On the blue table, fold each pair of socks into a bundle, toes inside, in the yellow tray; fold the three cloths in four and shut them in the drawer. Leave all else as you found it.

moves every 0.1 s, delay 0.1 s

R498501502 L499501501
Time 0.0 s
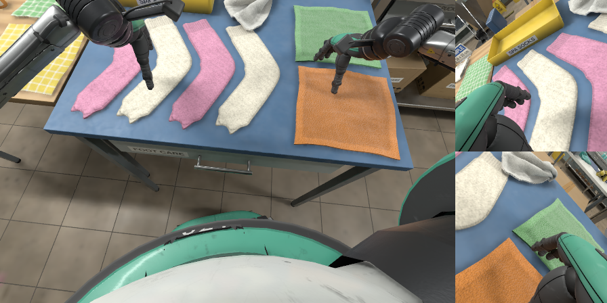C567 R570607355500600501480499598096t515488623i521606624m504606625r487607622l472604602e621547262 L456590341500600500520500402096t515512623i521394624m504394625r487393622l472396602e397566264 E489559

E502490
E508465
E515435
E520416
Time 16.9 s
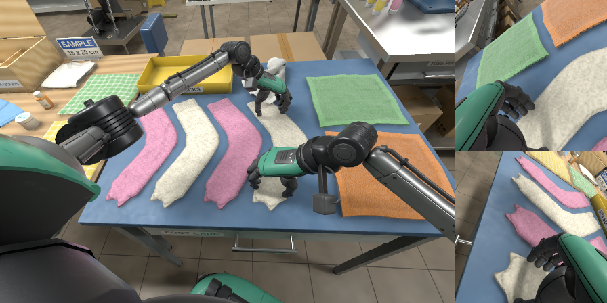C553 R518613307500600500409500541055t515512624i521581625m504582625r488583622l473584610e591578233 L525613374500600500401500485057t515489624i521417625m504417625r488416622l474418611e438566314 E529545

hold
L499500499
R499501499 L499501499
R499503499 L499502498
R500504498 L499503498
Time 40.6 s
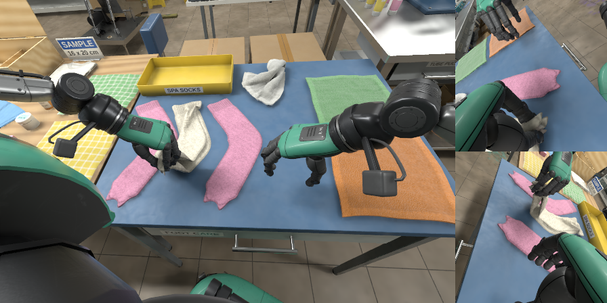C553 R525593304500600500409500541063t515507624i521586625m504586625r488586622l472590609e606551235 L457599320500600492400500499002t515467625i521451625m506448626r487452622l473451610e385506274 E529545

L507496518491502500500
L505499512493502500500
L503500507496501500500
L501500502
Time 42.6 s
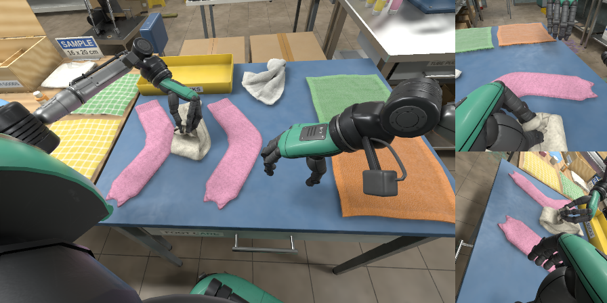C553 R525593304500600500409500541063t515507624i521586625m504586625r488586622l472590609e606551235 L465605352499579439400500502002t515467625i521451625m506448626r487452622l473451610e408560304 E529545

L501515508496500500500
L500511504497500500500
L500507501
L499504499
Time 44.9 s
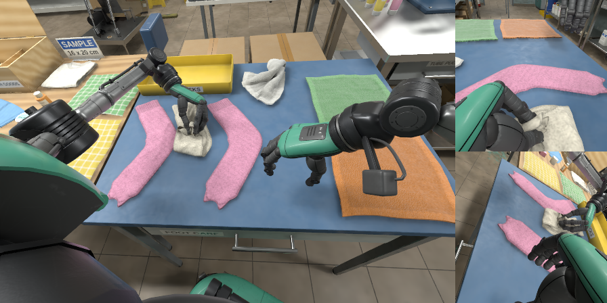C553 R525593305500600500409500541063t515507624i521586625m504586625r488586622l472590609e606551236 L467611356499577436400500502003t514465625i518448626m505447625r488455619l472449610e418563309 E529545

Lt500516499i502474500m498479500r497465504l499470500
Lt500525500i503476500m499476500r500472502
Lt500525500i502478498m500482499r501478501l501483498
Lt500511500i500490499m500491500r501480499l502489498
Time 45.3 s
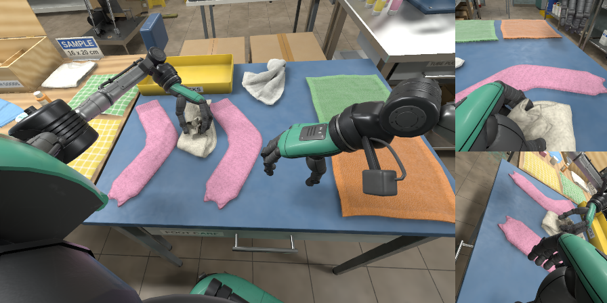C553 R525593305500600500409500541063t515507624i521586625m504586625r488586622l472590609e606551236 L467611356499577436400500502048t515485624i521423625m504422625r489429621l472421610e418563309 E529545

Lt500502500i500496500r500480499l501495499
Lt500499500r499484500l500499500
Li500501500m500501500r499490500
Lt500499500i500501500
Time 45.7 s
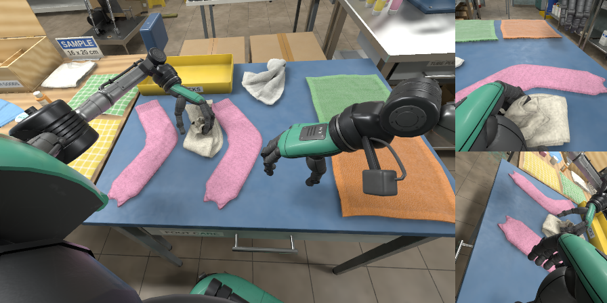C553 R525593305500600500409500541063t515507624i521586625m504586625r488586622l472590609e606551236 L467611356499577436400501502053t515487624i521419625m504419626r490412620l473416609e418563309 E529545

Lr498495501
Lm500502499r498499502
Lr497501502l499501500
Lr496502502
Lr496503501
Lr497504501
Lm500500501r497504501
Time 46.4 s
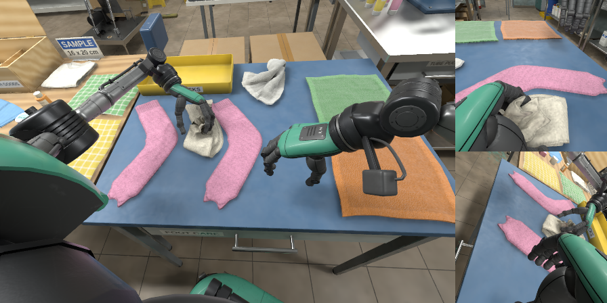C553 R525593305500600500409500541063t515507624i521586625m504586625r488586622l472590609e606551236 L467611356500577436400502503052t515487624i521420625m504420626r487415622l472417609e418563309 E529545

Lr497505501
Lr497506500
Lr498506500
L498502497t500505500i500495500m500495500r498501500l500495500
L497497500502500502500t500511500i500489500m500489500r497493501l501493500
L497489504505499501500i500490500m500489500r497491500l501493499
L497480507508499501500i500494500r498491500
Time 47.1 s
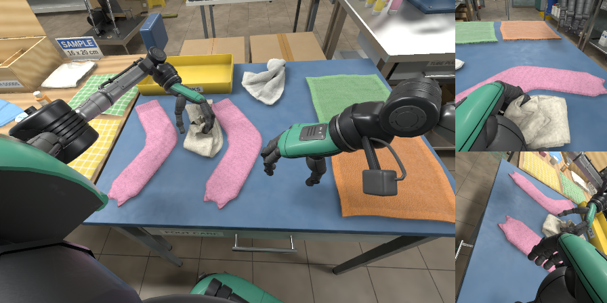C553 R525593304500600500409500541063t515507624i521586625m504586625r488586622l472590609e606551235 L467608357499579439400501502070t515496624i521410625m504411626r485410622l473410609e417562309 E529545

L497476510511499500500r501495499l500497499
L496477513514499500500t500501500r503499500
L494481515515499500500r503501500
L493485515516498500500r501502500
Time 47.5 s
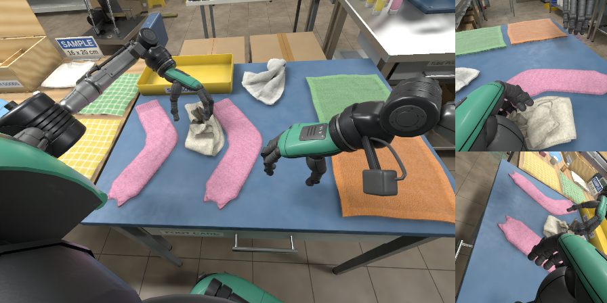C553 R525593304500600500409500541063t515507624i521586625m504586625r488586622l472590609e606551236 L465600363499588452400500501075t515498624i521408625m504408626r487406622l473407608e413558309 E529545

L492489515516497499500
L491492514516496500500
L491495515516495500500
L490500517516495500500
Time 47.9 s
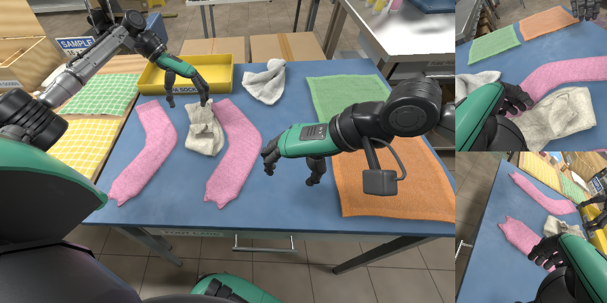C553 R525593304500600500409500541063t515507624i521586625m504586625r488586622l472590609e606551235 L463596371500597474400500497075t515498624i521408625m504408626r487408622l473407608e407555306 E529545

L490503518515496500500
L490505517513496501500
L491506514511496501500
L493505509508497500500
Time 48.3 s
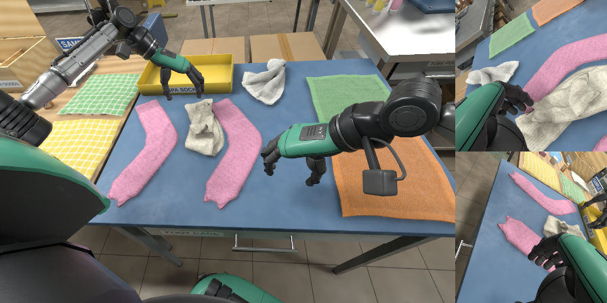C553 R525593304500600500409500541063t515507624i521586625m504586625r488586622l472590609e606551235 L459597380500600494400500490075t515498624i521408625m504408626r487408622l473407608e404554304 E529545

L495503505505498500500
hold
L499502498
hold
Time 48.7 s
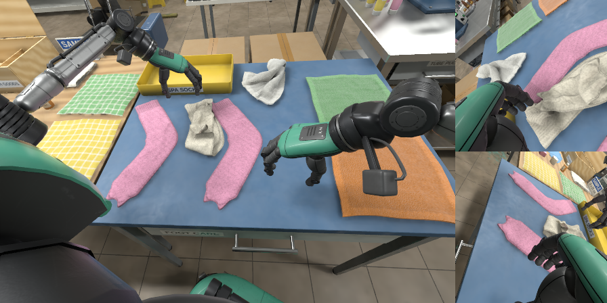C553 R525593304500600500409500541063t515507624i521586625m504586625r488586622l472590609e606551235 L457598383500600500401500488075t515498624i521408625m504408626r487408622l473407608e403554303 E529545

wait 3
L499501497
hold
hold
L500499492500497500500t500497500i500502500m500502500r500502500l500502501
L500498485500494500500t500492500i500508500m500508500r500508500l500507502e494495496
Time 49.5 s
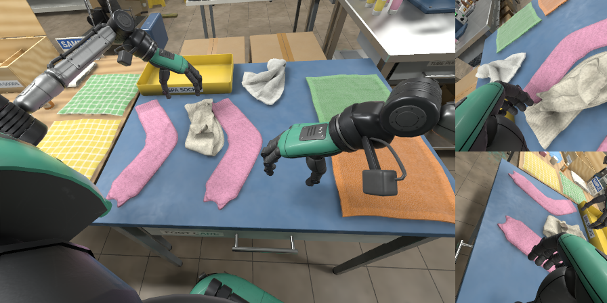C553 R525593304500600500409500541063t515507624i521586625m504586625r488586622l472590609e606551235 L458598382500600500401500487074t515497624i521409625m504409626r487408622l473407608e402553302 E529545

L500496477501491500500t500488500i500512500m500512500r500512500l500512501
L501494471501488499500t500494500i500506500m500507500r500507500l500506500
L502495467500486499500t500490500i500504500r500505500l500504499
L502495465500485500500t500499500i500502500m500503500
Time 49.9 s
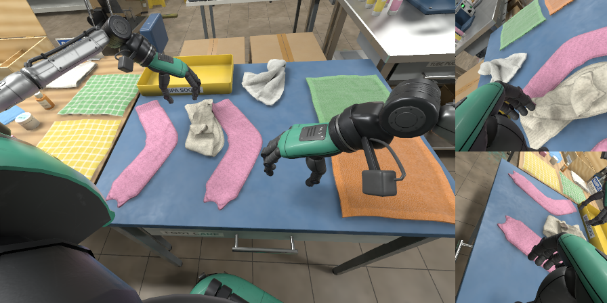C553 R525593305500600500409500541063t515507624i521586625m504586625r488586622l472590609e607551235 L459596374500600500404500473054t515488624i521419625m504418626r487418622l473417609e391541294 E529545

L503496465500485500500i500501500m500501500r500503500l500502500
L504497467500484499500t501487498i500509499m500506499
L504498469500484499500t500498500i500502500m500502500
L505499471500484499500t500491499i500505499m500504499
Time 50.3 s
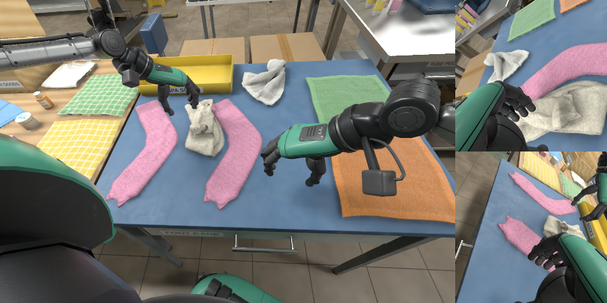C553 R525593305500600500409500541063t515507624i521586625m504586625r488586622l472590609e606551235 L461595360499600500413499451041t515479624i521424625m504422625r487421622l473419609e386519285 E529545

L505501472500484499500t499506501i500497500m500499500
L506503472500484500500m500499500e503488499
L506504473500485500500e504493502
L506505474500484500500
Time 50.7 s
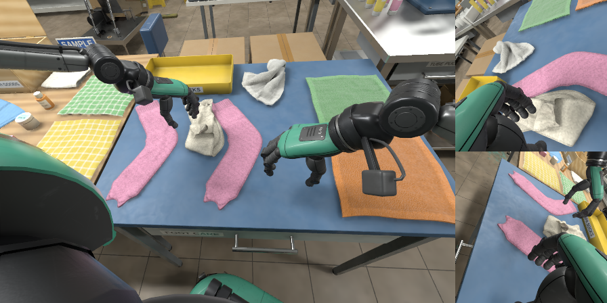C553 R525593305500600500409500541063t515507624i521586625m504586625r488586622l472590609e606551236 L464596348499600500428500430046t514484625i521422625m504422625r487421622l473419609e388506281 E529545

L506507476500484500500
L506508479500484499500
L505511482500484499500
L504515485500484500500
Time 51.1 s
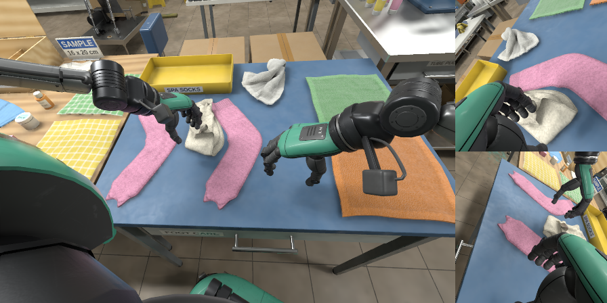C553 R525593305500600500409500541063t515507624i521586625m504586625r488586622l472590609e606551236 L467599339500600499447500415047t514484625i521422625m504422625r487421622l473419609e386509280 E529545

L504523490501486500500
L503531495501490500500
L502531501500495500500
L502526506
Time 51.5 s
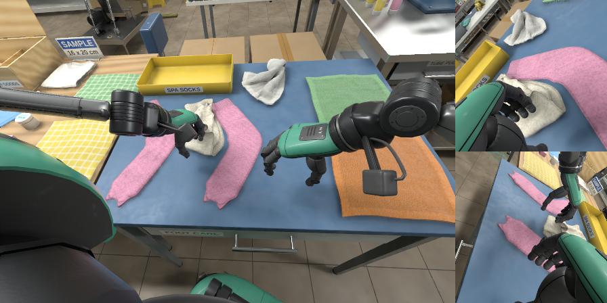C553 R525593304500600500409500541063t515507624i521586625m504586625r488586622l472590609e606551235 L469609337500600500460500408047t514484625i521422625m504422625r487421622l473419609e386522286 E529545

L502518507
L501511505
L499507502
hold
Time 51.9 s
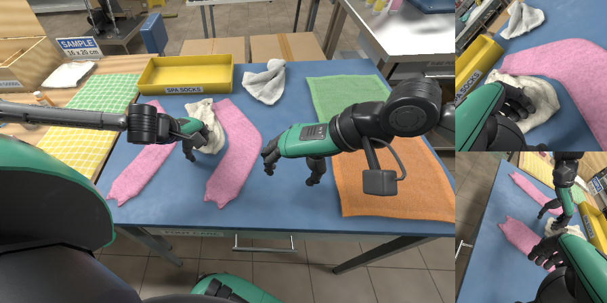C552 R525593305500600500409500541063t515507624i521586625m504586625r488586622l472590609e606551236 L471614340501600501460501408044t514484625i521425624m504425624r487422622l473419609e386528289 E529545

Lm500496502
Li500496502
Li500495502m500495502
hold
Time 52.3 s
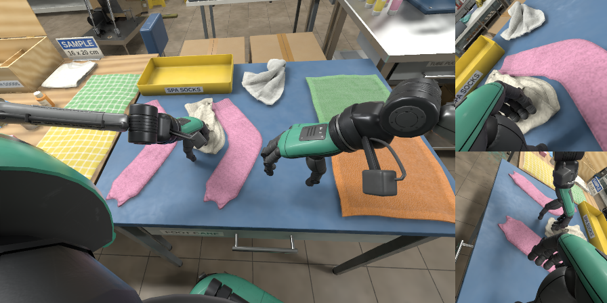C552 R525593305500600500409500541063t515507624i521586625m504586625r488586622l472590609e606551236 L471614340501600501460501408045t514484625i521424626m504424625r487422622l473419609e386528289 E529545

L497507499i500494501m500495502
Lm500495502
Lm500494501
Li501494500
hold
hold
Lm500496502
hold
Li500497500
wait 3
Li500498501
hold
Li500498500
Li500498500
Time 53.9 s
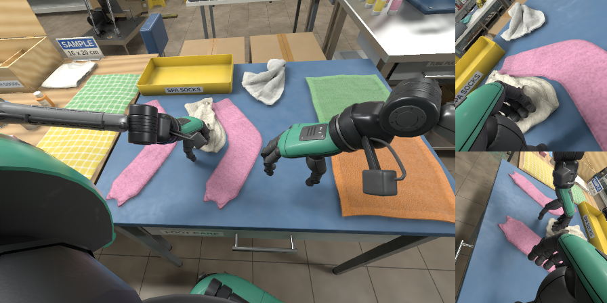C553 R525593305500600500409500541063t515507624i521586625m504586625r488586622l472590609e606551236 L471614340501600501460502408047t514484625i521422625m504422625r487421622l473419609e386528288 E529545

hold
Lt501494500i500504500m500504501r500505500l500506500
Li500505500m500505500
Li500505500m500505500r500505500l500506500
L496507497498499501500t500495500i500505500m500505500r500505500l500506500
Lt500495500i500505500r500505500
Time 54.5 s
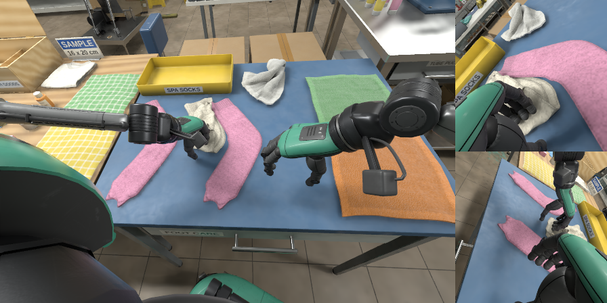C553 R525593305500600500409500541063t515507624i521586625m504586625r488586622l472590609e606551236 L471614341501600502461502408035t515477625i521426625m504428625r487428622l473428609e386528288 E529545

Lt500495499i500505500m500504500r500506500l500505500
Lt500495499i500505500m500504500r500506500l500505500
L496507497t500496500i500505500m500504501r500506500l500505500
Lm500504501r500506500l500504500
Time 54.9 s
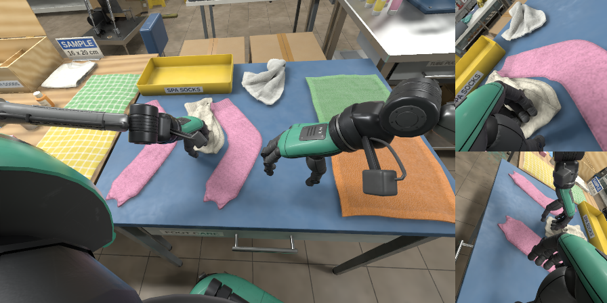C553 R525593305500600500409500541063t515507624i521586625m504586625r488586622l472590609e606551236 L471614341501600501461502408026t515472624i521430625m504432625r487434622l473434609e386528288 E529545

Lt500497500i500504500m500504500r500506500l500504500
Lt500496500i500504500m500504500r500506500l500504500
Lt500496500i500504500m500504500r500506499l500504500
Lt500496500i500504500m500503501r500507499l500504500
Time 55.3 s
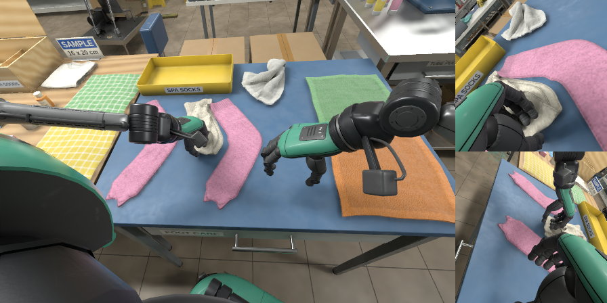C553 R525593305500600500409500541063t515507624i521586625m504586625r488586622l472590609e606551236 L471614341501600501461502408017t516468624i521435625m504438624r487441622l473439609e386528288 E529545

Lt499496500m500503501r500506500l500504500
Lt499496500i500503501m500503501r500505500l500504500
Lt500496500i500503501m500503501r501506500l500504500
Lt500495500i500504501m500504501r501506500l500504500
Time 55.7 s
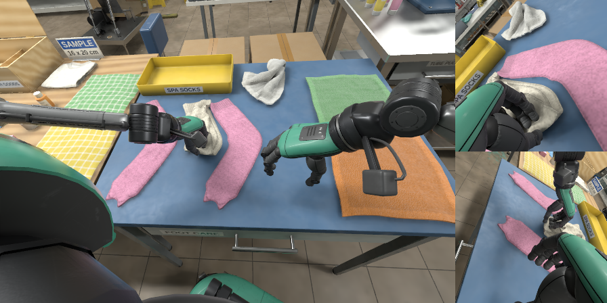C553 R525593305500600500409500541063t515507624i521586625m504586625r488586622l472590609e606551236 L471614341501600501461501408007t515463624i521440625m504442625r487449622l473444609e386528288 E529545

Lt500495500i500505500m500504500r500505500l500504500
Lt500495500i500506500m500504500l500505500
Lt500494500i500506500m500504501l500505500
Lt500494500i500500499m500504501
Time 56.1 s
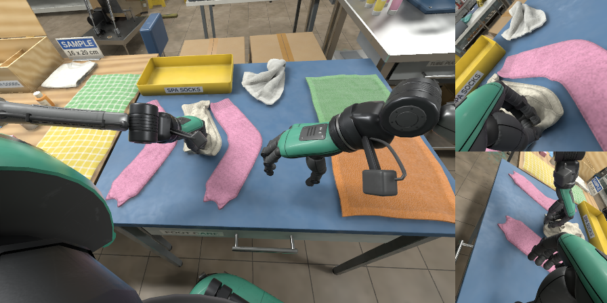C553 R525593305500600500409500541063t515507624i521586625m504586625r488586622l472590609e606551236 L471614341501600501461501408000t515460626i521445626m504447626r487453622l473450609e386528288 E529545

Lt500493499i500499499m500505500
Lt501489496i500507498m500502499
Lt503473489i499517496m500507497
Lt505460479i498523491m501511494
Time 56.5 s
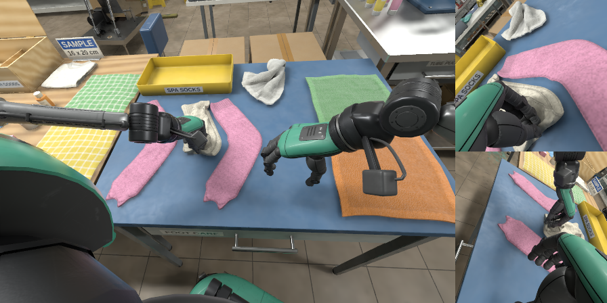C553 R525593305500600500409500541063t515507624i521586625m504586625r488586622l472590609e606551236 L471614341501600501461501408000t515460626i521448626m504449625r487453622l473451609e386528288 E529545

Lt506456476i498523489m501512494
hold
hold
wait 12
L496505497
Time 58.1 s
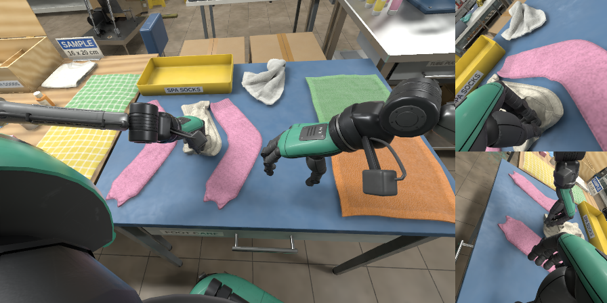C553 R525593305500600500409500541063t515507624i521586625m504586625r488586622l472590609e606551236 L471614341501600501461501408000t514459626i521447626m505449625r487453622l473451609e386528288 E529545

L496503498
L496499499
L496495500
L497490501
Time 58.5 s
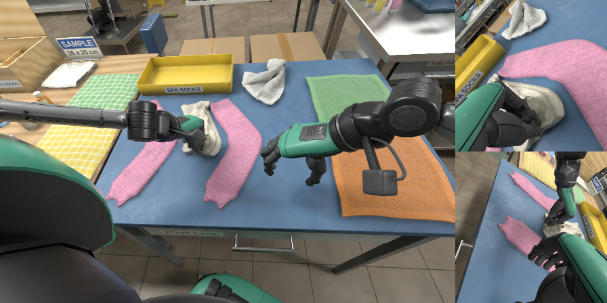C553 R525593304500600500409500541063t515507624i521586625m504586625r488586622l472590609e606551235 L470612340500600500461500408000t514458626i521447626m505449625r487453622l473451609e386527288 E529545

L498488501
L498488501
L498490500
L498493500
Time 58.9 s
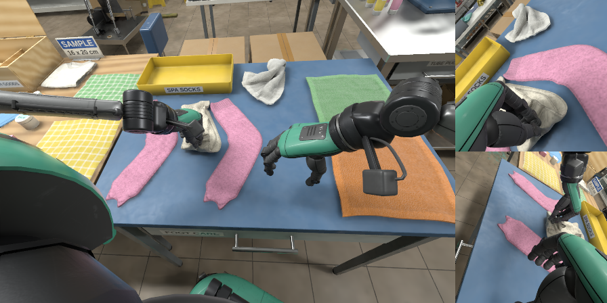C553 R525593304500600500409500541063t515507624i521586625m504586625r488586622l472590609e606551235 L470607341500600500461500408000t514458625i521447626m505449625r487453622l473451609e386524287 E529545

L498496500
L498498499
hold
hold
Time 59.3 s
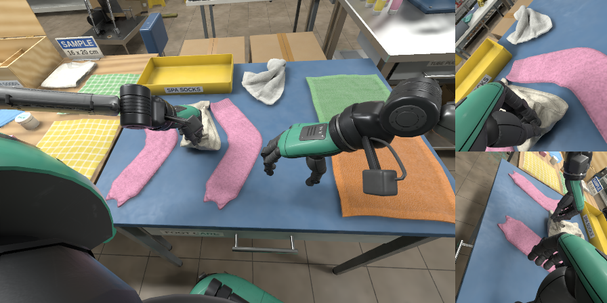C553 R525593304500600500409500541063t515507624i521586625m504586625r488586622l472590609e606551235 L470606342500600500461500408000t514458625i521447626m505449625r487453622l473451609e386522286 E529545

hold
hold
hold
L498501499
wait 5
L498497501
L498492503
L498487506500500501500
L497484509499499501500
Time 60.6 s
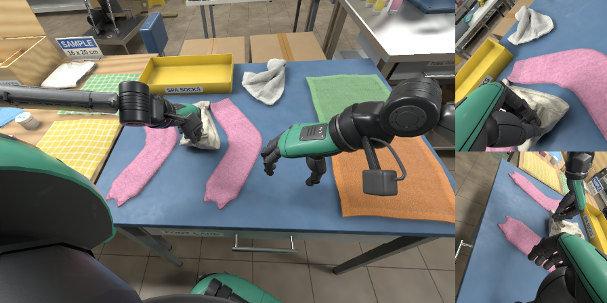C553 R525593304500600500409500541063t515507624i521586625m504586625r488586622l472590609e606551235 L470603344500600499461499408000t514458625i521447626m505449625r487453622l473451609e386522286 E529545

L497483513497499501500
L497482517496498502500
L497484519496497502500
L496487521495497502500
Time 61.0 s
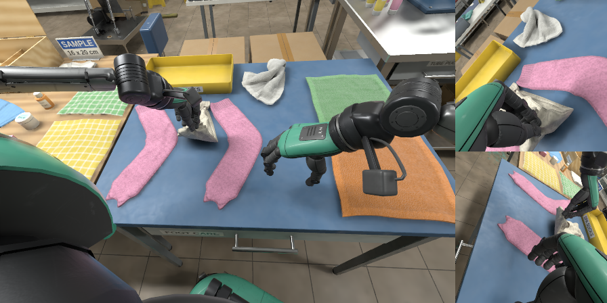C553 R525593305500600500409500541063t515507624i521586625m504586625r488586622l472590609e606551235 L469596350498600495463494407000t514458625i521447626m505449625r487453622l473451609e386525288 E529545

L496490524494496503500
L497493525492495503500
L497495525491494503500
L497497525491494503500
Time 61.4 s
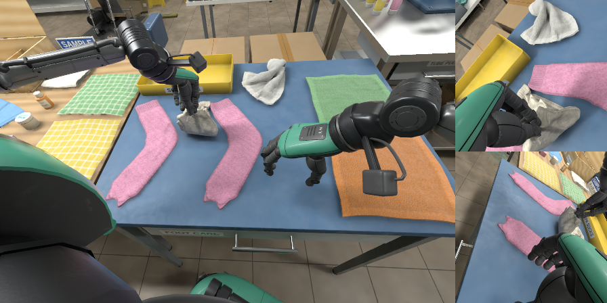C553 R525593304500600500409500541063t515507624i521586625m504586625r488586622l472590609e606551235 L468592360495598483470483406000t514458625i521447626m505449625r487453622l473451609e392543295 E529545

L498500525492494503500
L498503525492494503500
L497507525493494502500
L497510523493494502500
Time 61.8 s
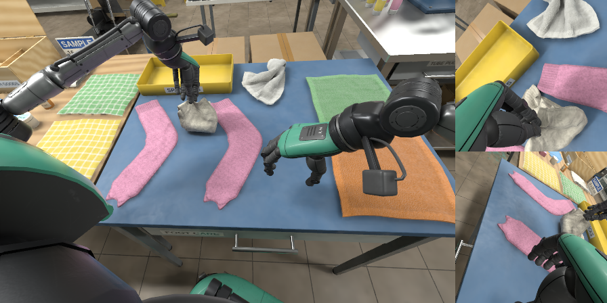C553 R525593304500600500409500541063t515507624i521586625m504586625r488586622l472590609e606551235 L468592371494595469479469407000t514457625i521448626m505449625r487453622l473451609e404554304 E529545

L497510520494495502500i498524488
L498509515496496501500t506462478
L498508510498497501500
L498506506499498501500t507466480i497521490
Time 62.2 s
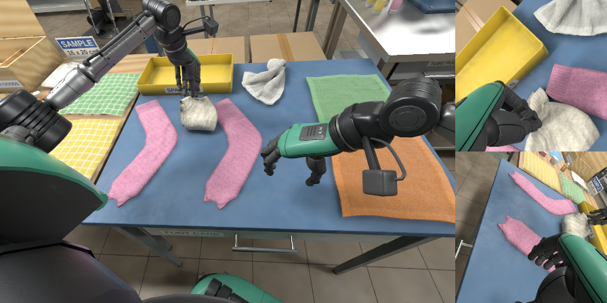C553 R525593304500600500409500541063t515507624i521586625m504586625r488586622l472590609e606551235 L467596379494592460486460409000t513449623i522450625m504447626r487453622l473451609e412557308 E529545

L498503503
L498502500500500500500m501514493
hold
Lm499515493
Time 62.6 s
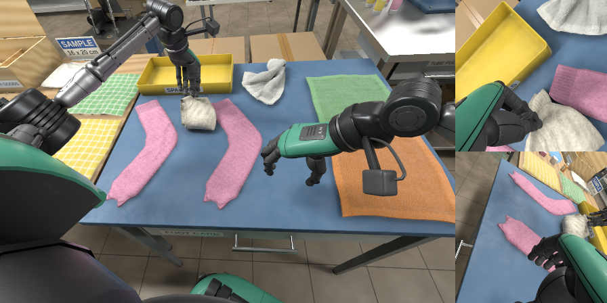C553 R525593304500600500409500541063t515507624i521586625m504586625r488586622l472590609e606551235 L467597380494591460487459410000t515449623i523450626m508446627r487453622l473451609e413557309 E529545

hold
Lt506466480i496521489m499516492
Li496521489
hold
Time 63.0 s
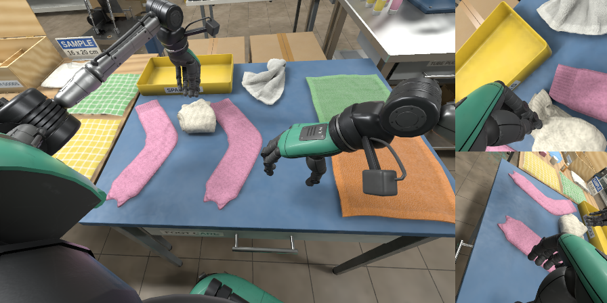C553 R525593304500600500409500541063t515507624i521586625m504586625r488586622l472590609e606551235 L467597380494591460487459410000t512446622i522452625m501449626r487453622l473451609e413557309 E529545

hold
Lt502511503i499498501m503500500r500496500l500496500
hold
hold
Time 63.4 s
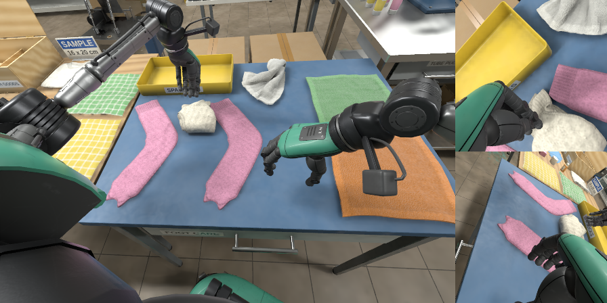C553 R525593304500600500409500541063t515507624i521586625m504586625r488586622l472590609e606551235 L467597380494591460487459410000t513448622i522449626m503449626r487451622l473449609e413557309 E529545

Lt501509501i500499500m500500499
Li501499500
Lt500506501
Lt500505501
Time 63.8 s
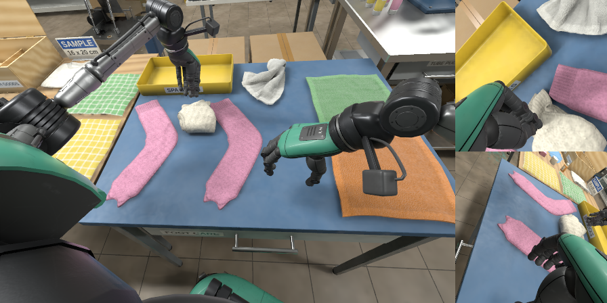C553 R525593304500600500409500541063t515507624i521586625m504586625r488586622l472590609e606551235 L467597380494591460487459410000t513451621i522452625m503450625r487449622l473447609e413557309 E529545

Lt500504501i501498501
Li501497501
Lt499504500i502497501
Lm499499501
Lt498505500i502497501
Lt497511502i502491502m499494502r500494501l498495502
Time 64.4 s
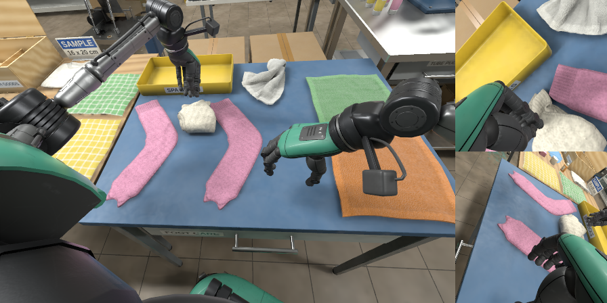C553 R525593304500600500409500541063t515507624i521586625m504586625r488586622l472590609e606551235 L467597380494591460487459410000t513452620i524452625m503450625r487449622l473447609e413557309 E529545

L499500498501499499500t497528504i504478504m498478504r500484502l497482503
L500500498503498499500t497541503i503463503m498464503r499466500l498470501
L500500498504497499500t500535500i501467501m500468499r501473499l501471498
L500501498504497499500t502521499i497477498m502483497l502483497
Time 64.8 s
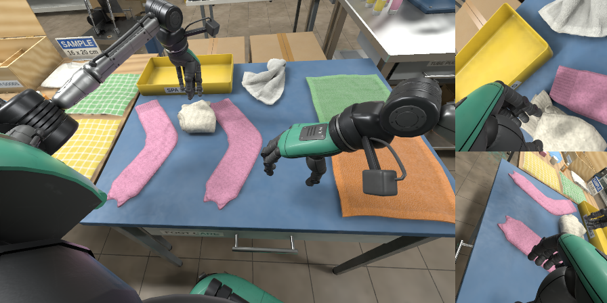C553 R525593304500600500409500541063t515507624i521586625m504586625r488586622l472590609e606551235 L467597380496593463489463408057t510490624i527420629m501416629r487419623l470418611e412557308 E529545

L500501497505497499500i498489498m503493497r501491499l502490497
L500501498505496500500t502502501i497491498r500494499
L500501498505496500500i498492497
L500501498505496499500
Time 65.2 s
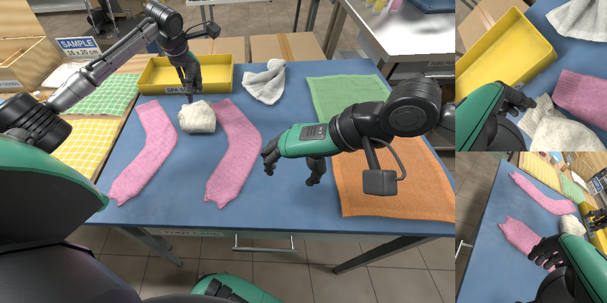C553 R525593304500600500409500541063t515507624i521586625m504586625r488586622l472590609e606551235 L468597380498595470494470405073t513498624i522409628m504409626r488410621l472408608e409558306 E529545

L500501498505496499500t501499500
L500501497505497499500t501499500i499501499m500501500
L500502497505497500500t501499500
L500502498505496500500t501499500i499503499
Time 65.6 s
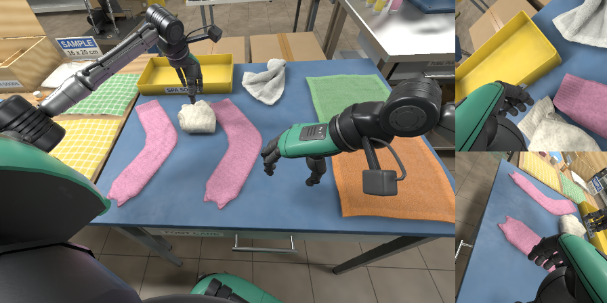C553 R525593304500600500409500541063t515507624i521586625m504586625r488586622l472590609e606551235 L468598380499597476498476403072t514497624i522409626m504410626r488410621l472408608e407557305 E529545

L500502498505496500500
L500503498505496500500
L500503498505496500500
L500505498505496500500
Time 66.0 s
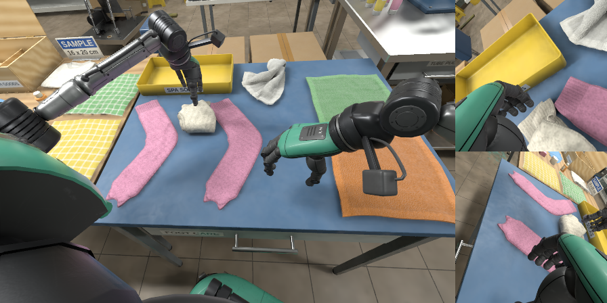C553 R525593304500600500409500541063t515507624i521586625m504586625r488586622l472590609e606551235 L469599381500599485505485401071t514496624i521411625m504410626r488410621l472408608e405558303 E529545

L500507498505496500500
L500510498505496500500
L500512498505496500500
L500515498504497500500
